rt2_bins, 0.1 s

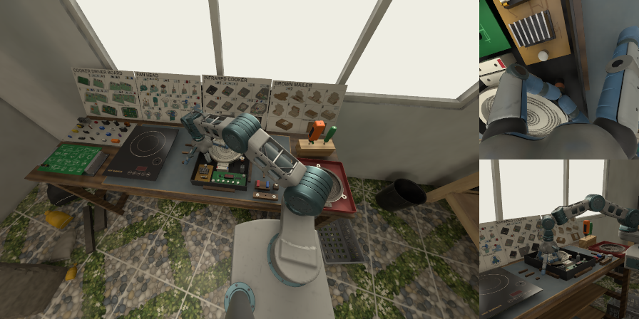R 530 375 42, 4 -8 -100, 90 44 0, 4, tips 0 -11 127, 120 0 141, 0 12 127, -118 0 143. Base. Head 3 55. Camera 12 167 762, 57 3 -82, 5 -100 0

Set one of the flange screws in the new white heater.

0 128 128 128 128 128 128 249 128 127 129 128 128 128 128 130 129 128 128 128 128 128 128 128 128
